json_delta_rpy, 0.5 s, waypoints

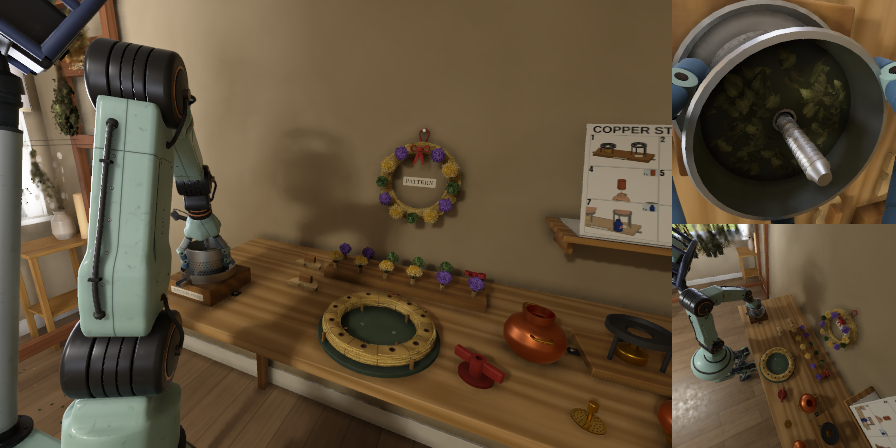R 379 214 104, 30 18 -94, 85 -50 18, 111, tips 0 -65 147, 56 31 148, -54 29 147. Base. Camera -291 -394 456, 91 29 -28, 32 -95 3

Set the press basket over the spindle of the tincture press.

{"arm": {"position": {"x": -0.3, "y": 0.4, "z": 2.3}, "rotation": {"roll": 0.0, "pitch": 0.0, "yaw": 0.1}, "grip": 1.00, "thumb": {"thumb_x": 0.0, "thumb_y": -18.1, "thumb_z": -0.6}, "index": {"index_x": 15.3, "index_y": 9.5, "index_z": -0.4}, "middle": {"middle_x": -17.2, "middle_y": 11.6, "middle_z": -0.1}}, "base": {"forward": -0.1, "left": -0.2, "turn_left": 0.0}}
